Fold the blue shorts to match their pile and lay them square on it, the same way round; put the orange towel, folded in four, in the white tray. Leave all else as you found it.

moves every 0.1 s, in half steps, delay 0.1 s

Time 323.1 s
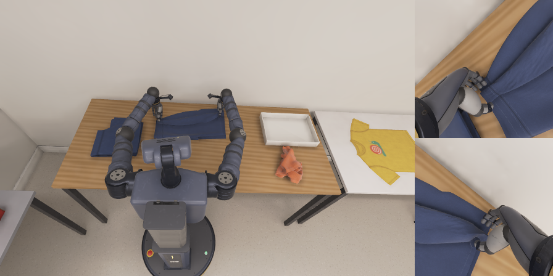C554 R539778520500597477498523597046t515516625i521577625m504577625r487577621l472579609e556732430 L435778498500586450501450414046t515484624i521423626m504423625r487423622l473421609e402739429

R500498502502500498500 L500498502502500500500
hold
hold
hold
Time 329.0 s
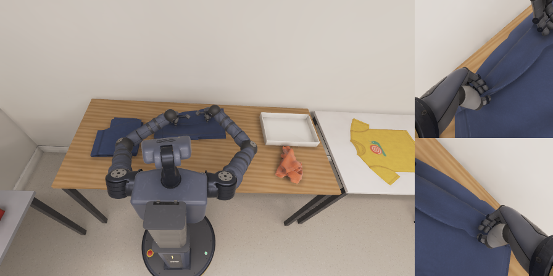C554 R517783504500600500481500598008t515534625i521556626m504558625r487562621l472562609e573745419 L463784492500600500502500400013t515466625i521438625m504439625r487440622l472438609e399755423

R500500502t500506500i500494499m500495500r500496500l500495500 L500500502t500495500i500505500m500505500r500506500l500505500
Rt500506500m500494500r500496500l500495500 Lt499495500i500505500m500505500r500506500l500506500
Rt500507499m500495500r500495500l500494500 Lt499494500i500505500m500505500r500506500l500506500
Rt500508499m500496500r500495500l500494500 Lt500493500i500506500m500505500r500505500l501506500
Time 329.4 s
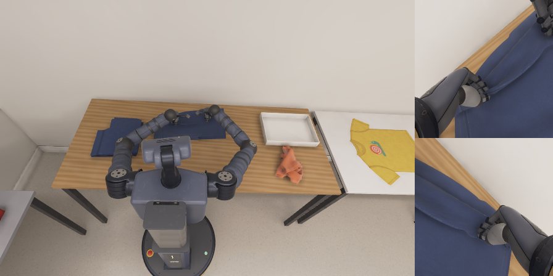C554 R517784505500600500481500598000t515539625i522549625m504550626r487557621l472555609e573745419 L463784493500600500502500400002t515461625i521444626m504444625r487448622l472445609e399755423

Rt501510497i499495498m501498499r500492500 Lt500492499i500507499m500506499
Rt503524490i498487495m501494497 Lt500496498i500509498m500507499
Rt505536480i497479490m501490494 L500502500t500495498i500505499m500505499
Rt506538477i496476488m501489493 Lt501477492i499512495m500506496
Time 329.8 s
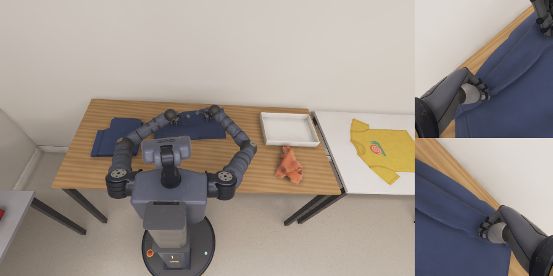C554 R517784505500600500481500598000t515543625i522551626m504548626r487549622l472549609e573745419 L463783493500600500502500400000t515461627i521446627m504447627r487453622l473451609e399755423

Rt506535479r500499500 Lt503461484i498518492m501509494
Lt505451475i497524488m501512493
hold
Rm501490494
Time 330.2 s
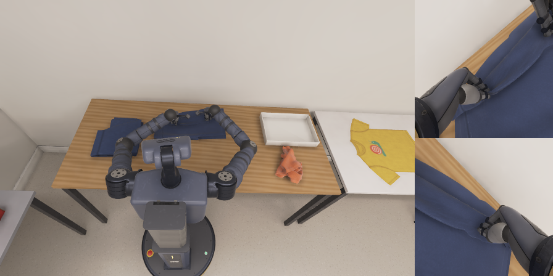C554 R517784505500600500481500598000t514547623i522550626m504547625r487547622l472549609e573745419 L463784493500600500502500400000t516459626i522446627m503447626r487453622l473451609e399755423

R500496502 L500498502
R499492504 L499492504
R499486506 L499486504
R501482506 L499482504
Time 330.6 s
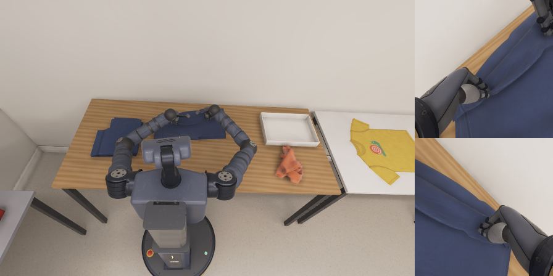C554 R517783505500600500481500598000t513548623i522550625m503547625r487547622l472549609e573745419 L463783493500600500502500400000t516456625i522445627m502450625r487453622l473451609e399755423

R499480506 L501482506
R499482504 L501482506
R499484504 L501484504
R501486506 L500484502
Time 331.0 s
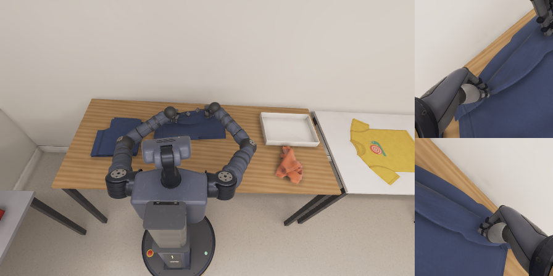C554 R517779506500600500481500598000t513548623i522550625m503547625r487547622l472549609e572743420 L463780494500600500502500400000t516456625i522445627m502450625r487453622l473451609e400753424

R499490504t502495502i499501500m501504501r500504500l501504500 L500490502
hold
Rt501496501m500503501
Rt500503498i500495499m500500499
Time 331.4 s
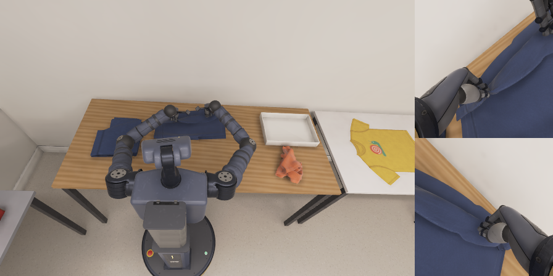C554 R517777507500600500481500598000t515545624i522553626m504549625r487550621l473551609e571742421 L463777495500600500502500400000t516456625i522445627m502450625r487453622l473451609e400752425

hold
Rt500501499i500497499m500501500
Rt500500499
Ri499500500
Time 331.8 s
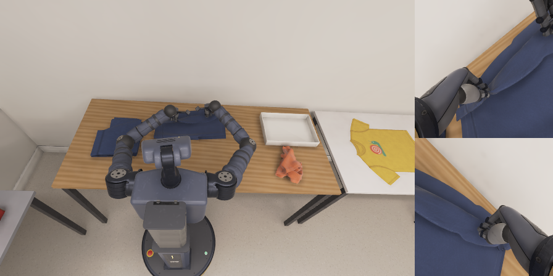C554 R517777507500600500481500598000t514544624i522551626m504549625r487551622l473553609e571742421 L463777495500600500502500400000t516456625i522445627m502450625r487453622l473451609e400752425

hold
Rt500504499i500499500
hold
R500500498t500499500i500502500m500503501r500503500l499503500
Rt500488501i501511502m499512502r500512501l498511501
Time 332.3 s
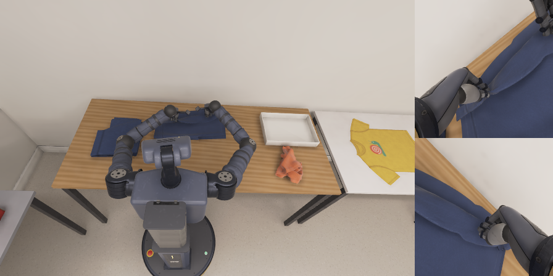C554 R517777507500600500481500598000t514543623i522552626m504550625r487551622l473553609e571742421 L463777495500600500502500400000t516456625i522445627m502450625r487453622l473451609e400752425

R503502496t500479500i501517501m499518501r500516501l499515500
R503504494t500479500i500519500m500518500r500518500l500514500
Rt500487500i499513499m501511499
R501502496t501495500i499506499l501508499
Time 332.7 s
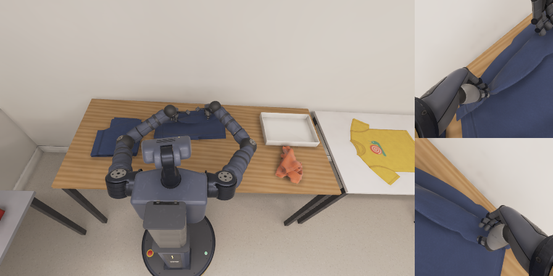C554 R517778506500600500481500598027t514526624i523567627m503567626r487567622l472567610e572742421 L463777495500600500502500400000t516456625i522445627m502450625r487453622l473451609e400752425

R501502494
R503504492
R503502494i499499499l500501500
R503502494
